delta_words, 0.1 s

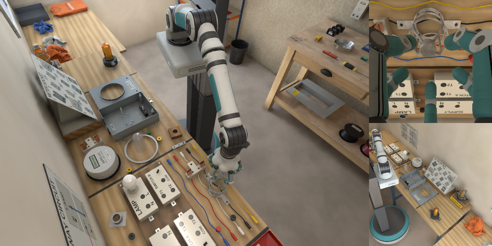R 156 812 394, 0 100 0, -34 0 -94, 65, tips 0 -41 146, 39 -13 146, 24 32 146, -24 33 146, -38 -13 147. Base. Camera 1889, 0 78 62, 100 0 0

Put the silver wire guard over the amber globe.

R left 1 down 1 away 2 close 1t500499500i500500500m500500500r500499500l500501500 B500500500
